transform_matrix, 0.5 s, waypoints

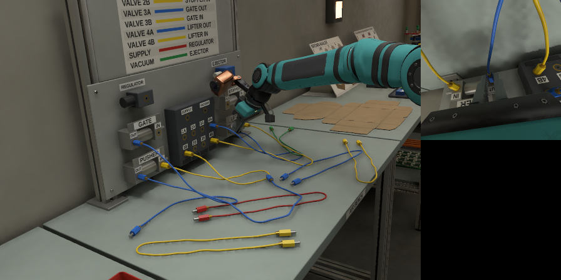R 965 188 75, 50 33 -80, -55 84 0, 14. Camera -236 702 472, 90 -31 -31, -35 -93 -7
matrix: -0.673 -0.549 0.496 0.965 -0.441 0.836 0.327 0.188 -0.594 0.001 -0.804 0.075; gripper: 0.014

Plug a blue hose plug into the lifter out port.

matrix: -0.669 -0.549 0.501 0.972 -0.440 0.836 0.329 0.192 -0.599 0.000 -0.801 0.074; gripper: 0.000
